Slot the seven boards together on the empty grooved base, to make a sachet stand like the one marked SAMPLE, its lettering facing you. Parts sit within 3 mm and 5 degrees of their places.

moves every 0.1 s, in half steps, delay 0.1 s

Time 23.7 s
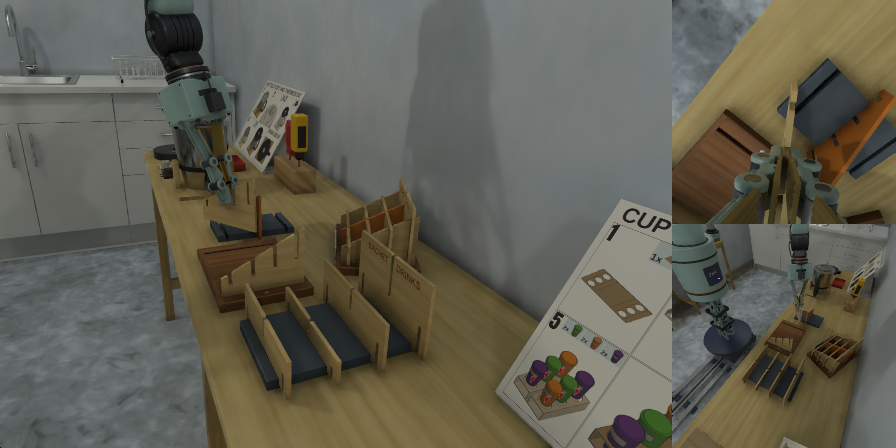C522 R447583486531594485547498588005e405388485

R513498476500470498500
R513500476500468500500
R513500474500466500500
R513500474500462500500
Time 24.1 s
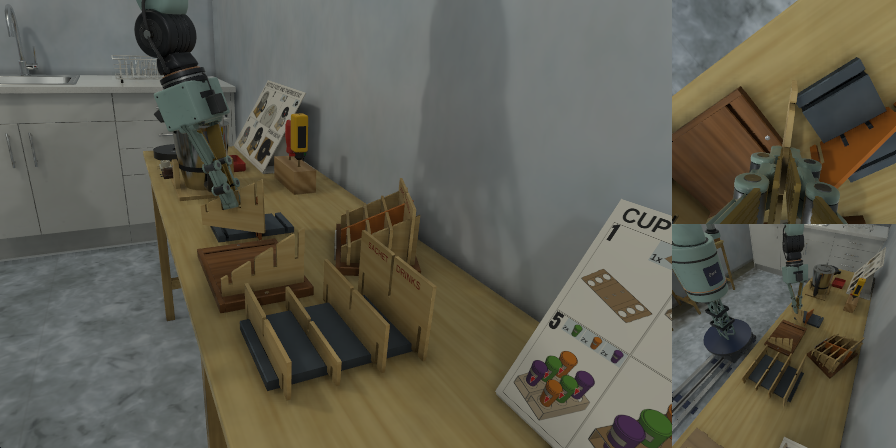C522 R450583481534593491529499596005e409387479

R513500476500460498500
R513500476500456498500
R513500476502454498500
R513500474502452500500
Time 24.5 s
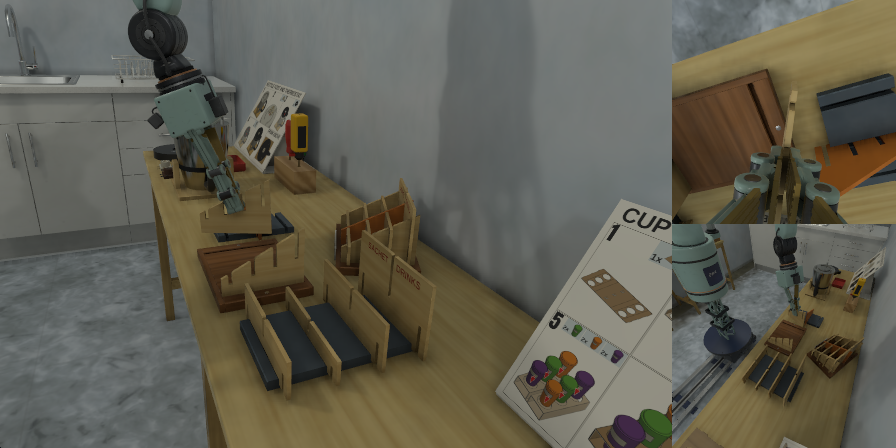C522 R453583476537593502496500600005e415387469

R511504476502456500500
R510506480502462500500
R509514486502472498500
R506520489500484500500
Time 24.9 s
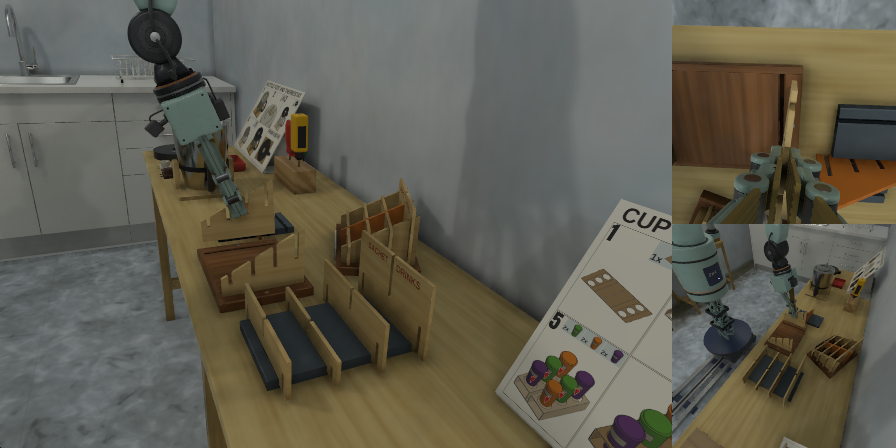C522 R455584471534593513465500594005e422387457

R503514495500494500500
R500506498500498500500
hold
hold
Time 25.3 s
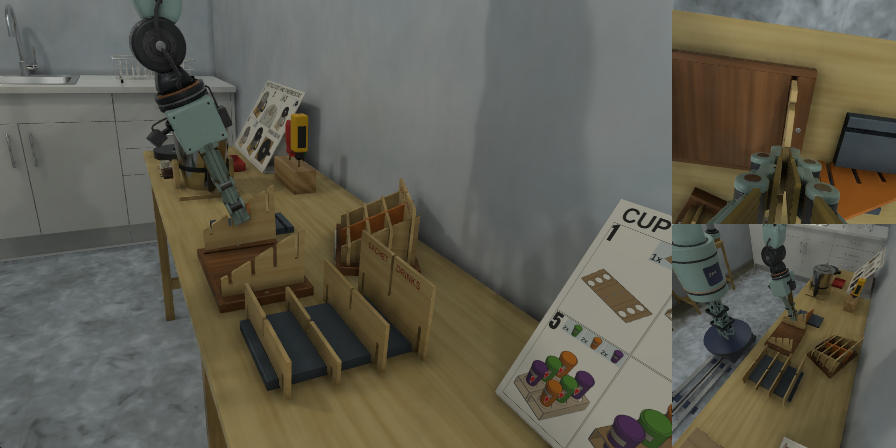C522 R456586469533593516458499591005e425390454

R500508500
R498514500
R498516500
R496508499
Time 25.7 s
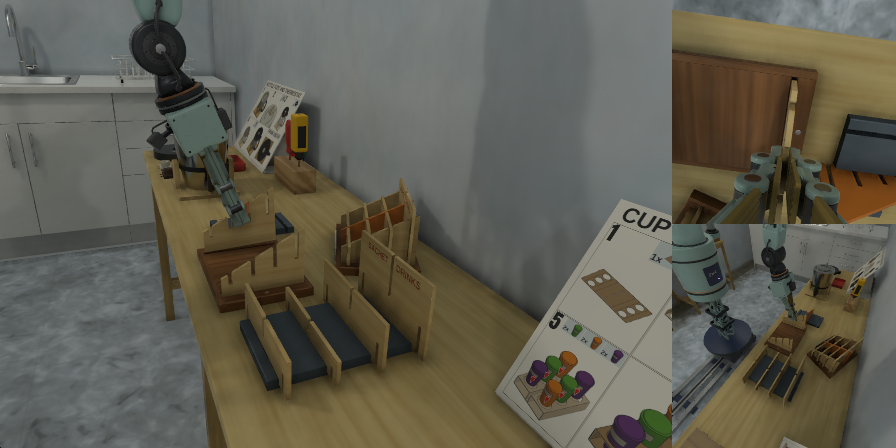C522 R456588469533593516458499591005e426392455

R498504500
R498504500500500502500
R502508500497500504500
R504510501497500505500
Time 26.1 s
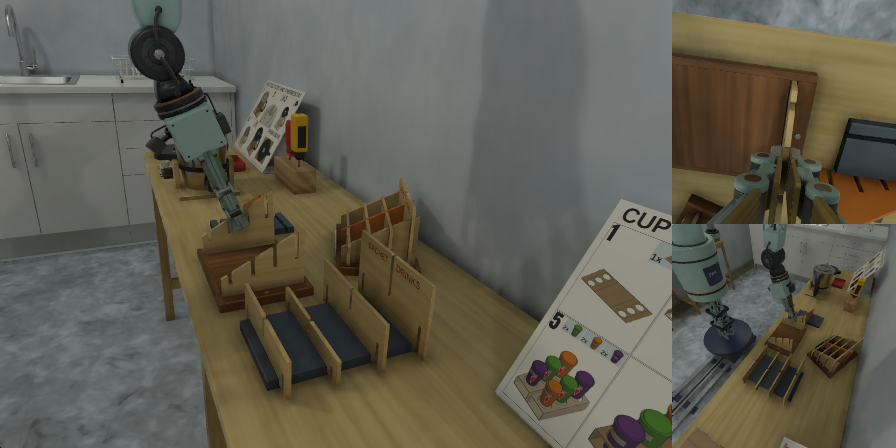C522 R455590469533593516458499591005e427393455

R504514503497500505500
R502514500
R502508500
hold
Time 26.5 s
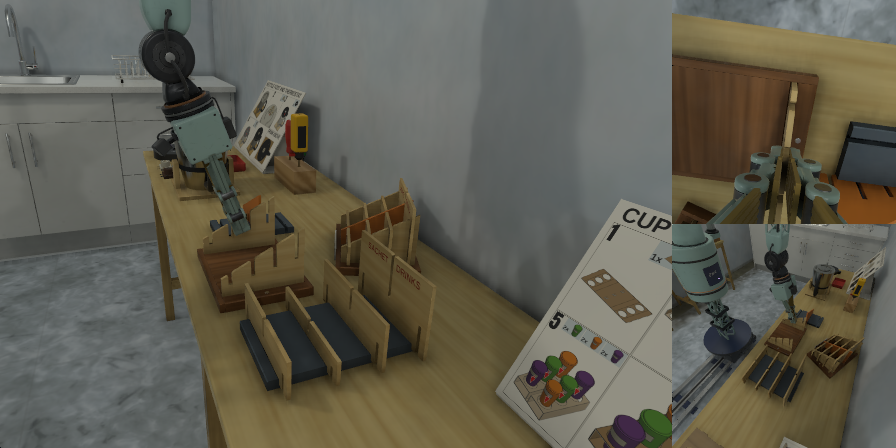C522 R456592469530594514458500591005e427395456

hold
R500500500
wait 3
R500500500500500500514
R500500500500500500510
hold
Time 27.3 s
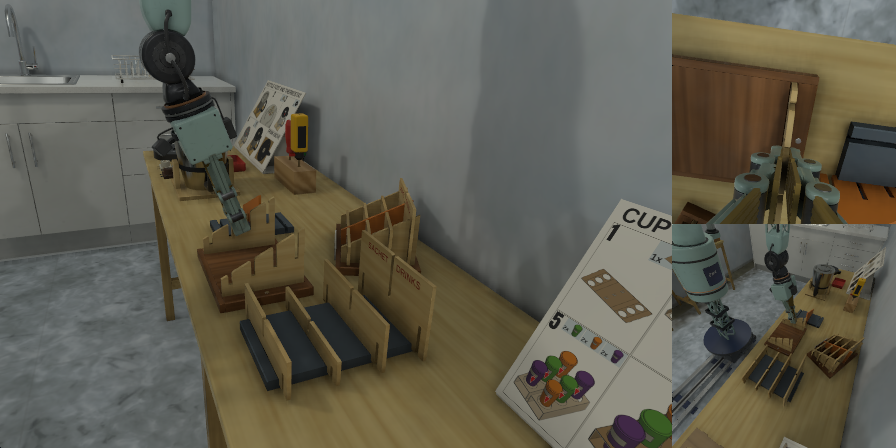C522 R456592469530594514458500591005e427395456

hold
hold
hold
R500492500500500500514
R500468500
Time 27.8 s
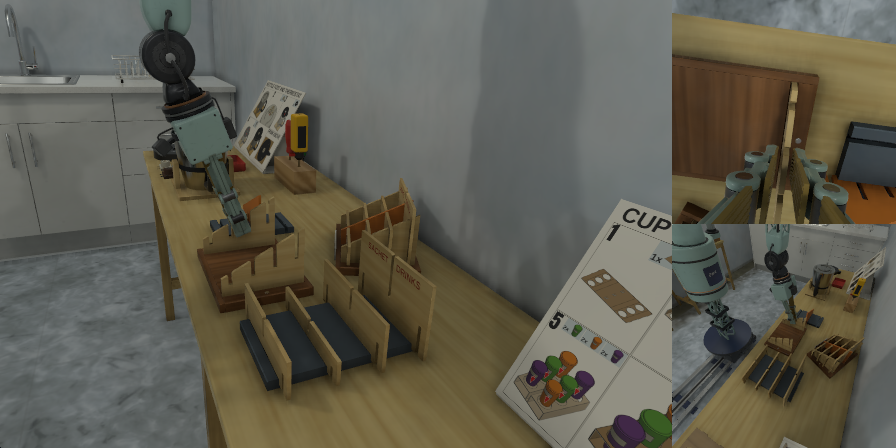C522 R456592469530594514458500591016e427395456

R503440496500502500500
R509414487500510500500
R516414471500524502500
R529436447500540502500
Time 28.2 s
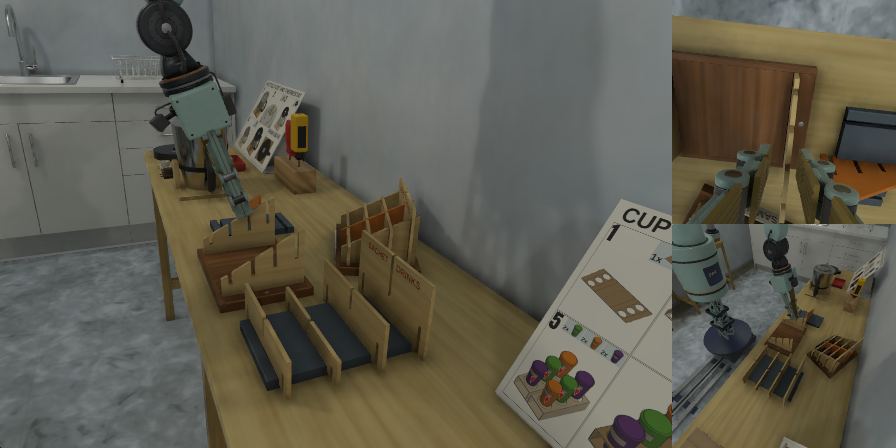C522 R457579468531594513463500593030e421384453

R541466429500552500500
R545490419498556500500
R543498419498554500500
R545500419496552499500
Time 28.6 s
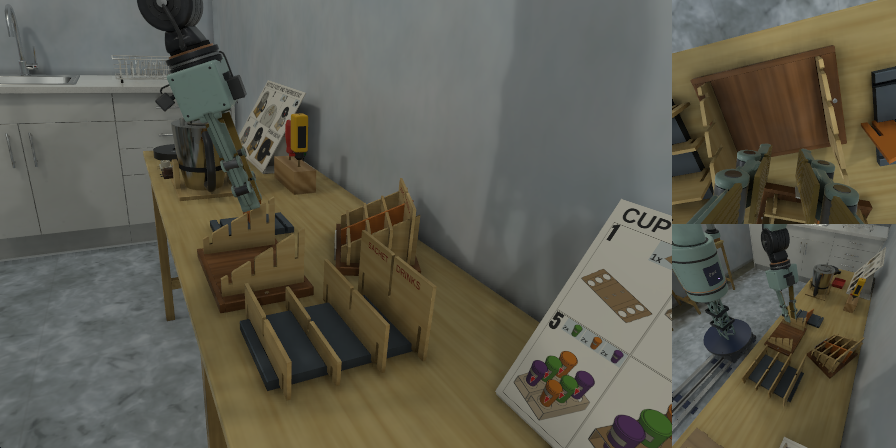C522 R466572453533594502498498600030e418376445

R545502417496548499500
R545502419496546497500
R543504419496544497500
R543504419496540497500
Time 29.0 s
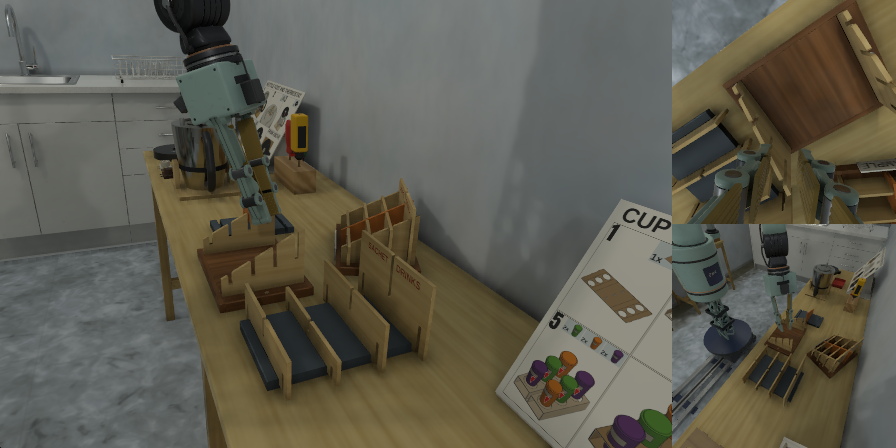C522 R475572437532594491531498595030e422377437

R543502419496538499500
R543502419496538499500
R543502421496538499500
R543504419496540497500
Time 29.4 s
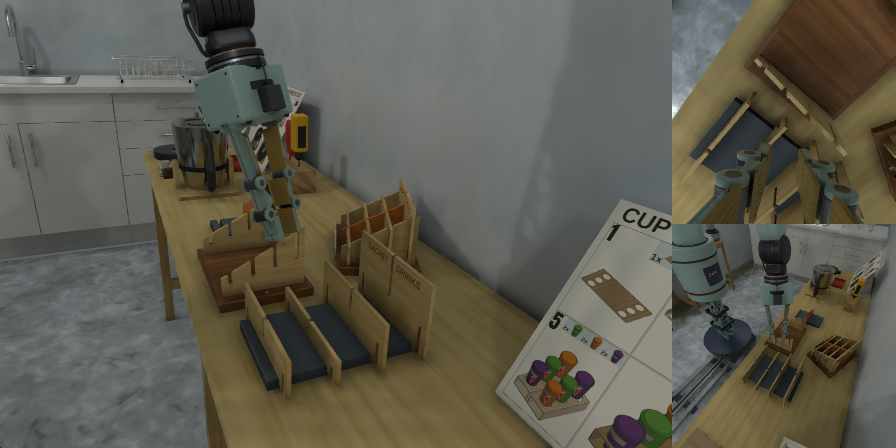C522 R484572420528594482556499583030e426379428

R544508421496544497500
R544520425498550500500
R540536433498552500500
R531556447496548497500
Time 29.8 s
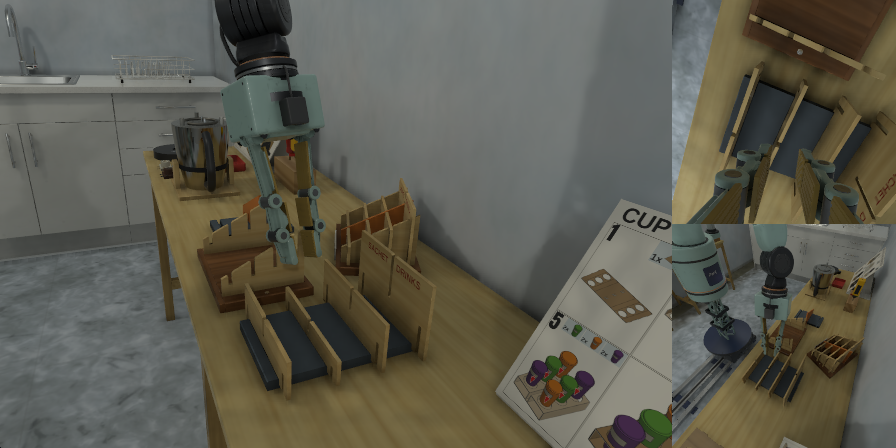C522 R492574406522594475577499564030e431384420

R520564463496536497500
R512558482496518497500
R506538493
R502518500
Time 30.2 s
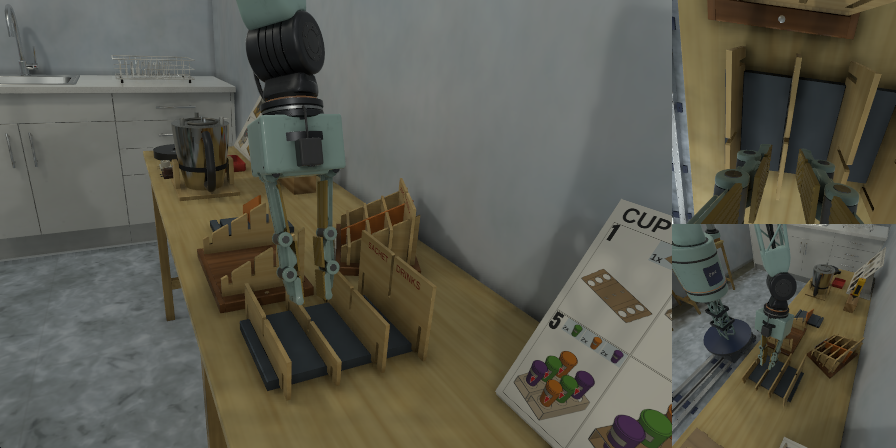C522 R497586397514594470591500542030e440397417

R500506502
hold
hold
R502514500
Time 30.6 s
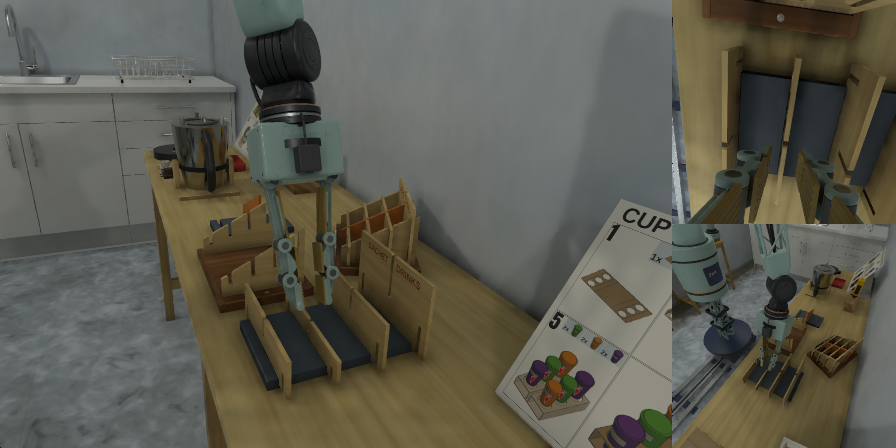C522 R497588398515594469591499542030e441399418

R502530500
R500546500
R500546500
R500538500
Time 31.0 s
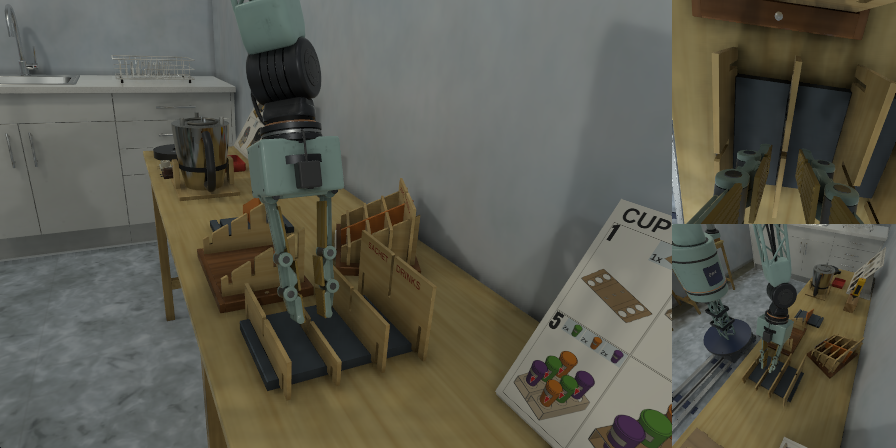C522 R497594398515594469591500542030e443404418

R502526500500500500500
R500512500
hold
hold
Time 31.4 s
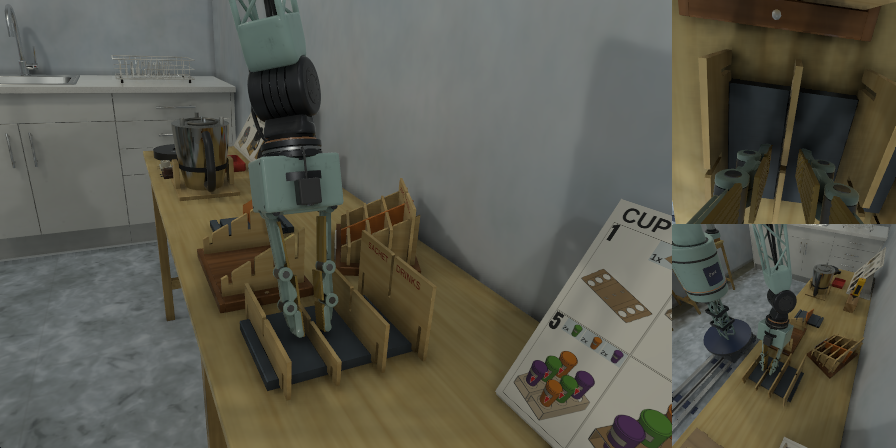C522 R497600398514594469591500542030e445409419

R500500500500500500470
hold
hold
hold
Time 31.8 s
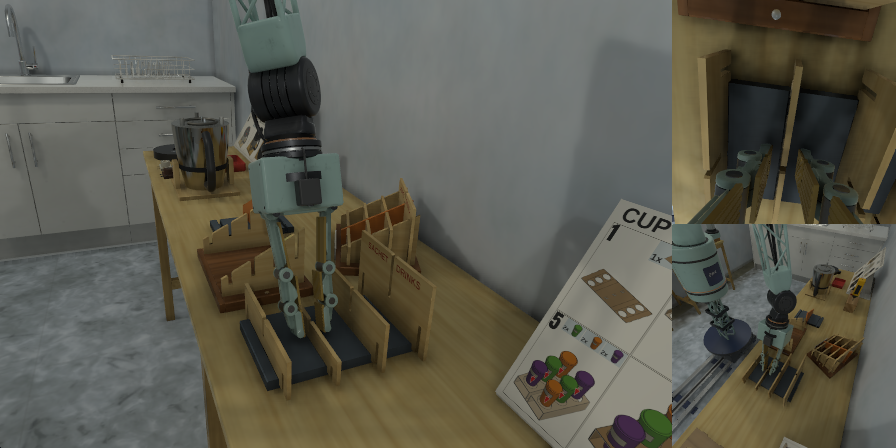C522 R497600398514594469591500542024e446410419

hold
hold
hold
hold
R500476500
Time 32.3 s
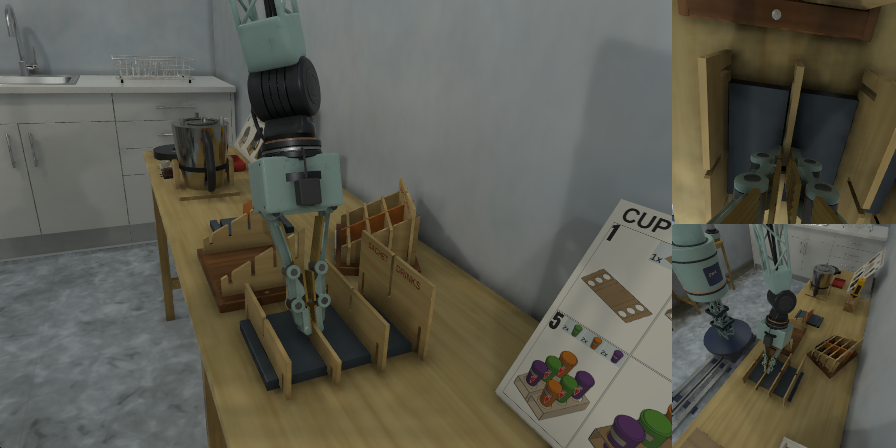C522 R497600398514594469591500542005e446410419

R500450500
R498422502500500500500
R495408505
R475402523
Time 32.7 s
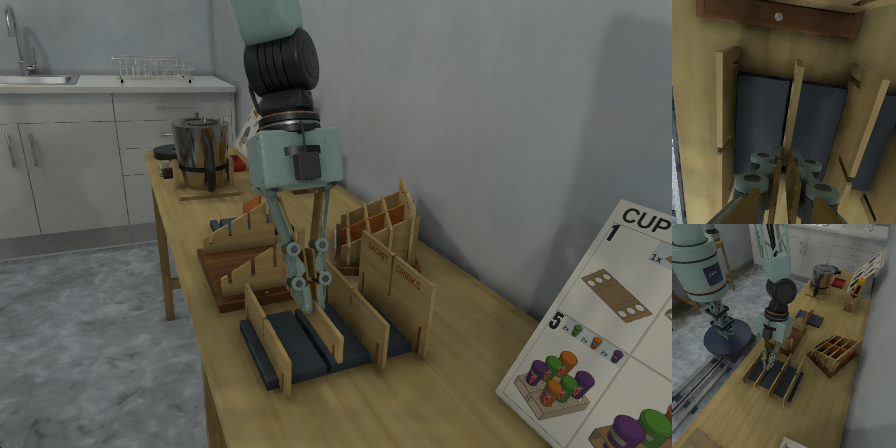C522 R497588398516594469591499542005e442402418

R456406546
R436434567
R421462580
R413486588
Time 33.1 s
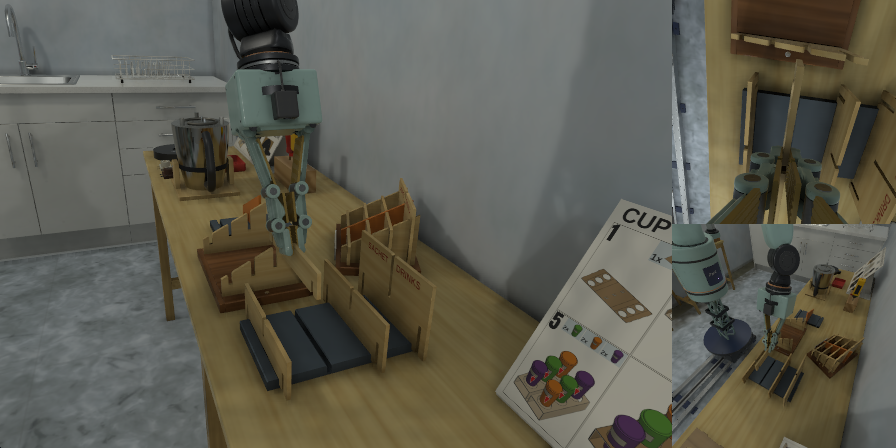C522 R487571408516594469591498542005e431384424

R410496592
R410502590
R410504590
R411512588
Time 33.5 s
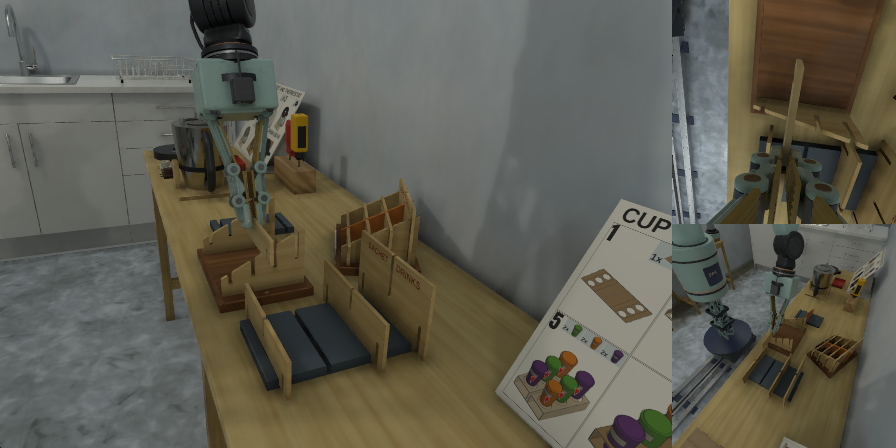C522 R469570427517593468591498542005e423379440

R416524583504500503500
R436546565
R455560542
R477562522
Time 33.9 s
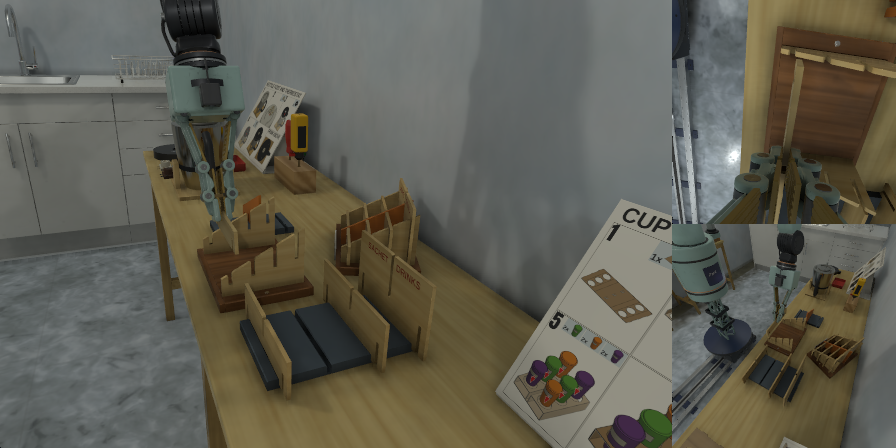C522 R454576443517593468591498542005e417381457

R492546509
R498524502
hold
hold
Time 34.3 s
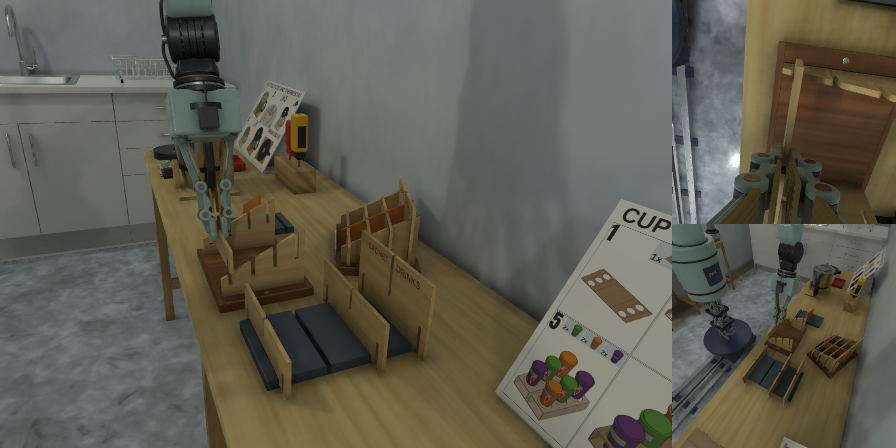C522 R452584444515594469591499542005e421389461

hold
R502510500
R502518500498500502500
R502524500
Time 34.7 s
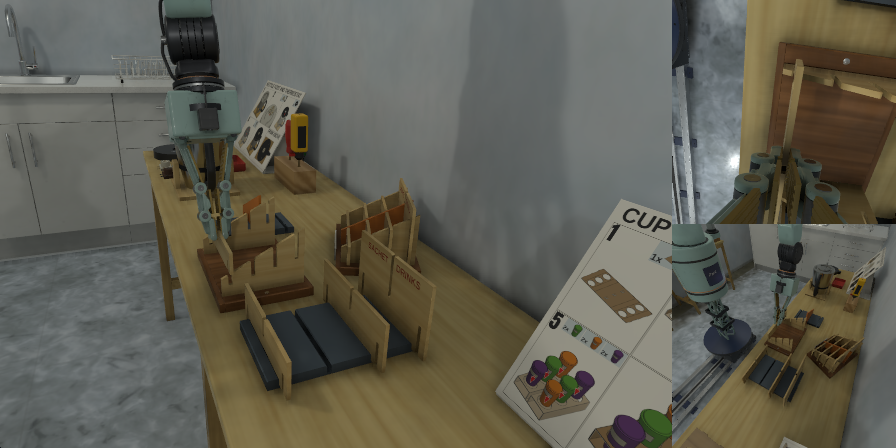C522 R452585444515594469591499542005e421389461

R500524500
R500524500
R500528502
R500530502
